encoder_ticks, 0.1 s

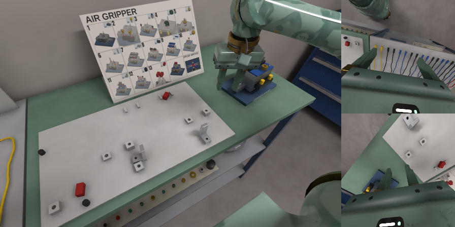R joints 89 76 -70 116 134 -123 112, 422 -376 995, 1 0 -100, 49 87 1, 37. L joints 37 146 -23 131 162 -85 32, 268 411 1123, 0 0 -100, 0 100 0, 110. Torso joints 285. Base. Head -29 49. Camera 156 -37 1318, 58 -32 -75, -48 -88 0
3056,2908,1252,3369,3571,650,3320,37,2470,3707,1784,3539,3894,1076,2415,110,285,0,0,2048,1723,2602

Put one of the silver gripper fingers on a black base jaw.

3046,2885,1251,3440,3574,657,3295,37,2469,3707,1784,3538,3893,1076,2415,110,285,0,0,2048,1723,2602
